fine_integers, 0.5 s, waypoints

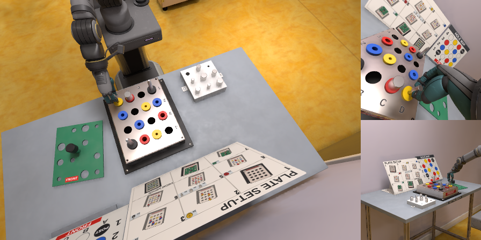R 540 -119 100, 0 0 -100, 96 -28 0, 8, tips 13 27 104, 18 48 105, 3 46 105. Base. Camera 925 -18 660, -35 13 -93, 39 92 -1
53962,-11927,10011,-25084,-18909,8,778,1260,2672,10443,1796,4793,10542,299,4627,10534,0,0,0

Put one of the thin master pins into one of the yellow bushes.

53914,-11883,8011,-25083,-18905,6,848,1314,2564,10452,1805,4912,10547,300,4719,10532,-10,-15,0
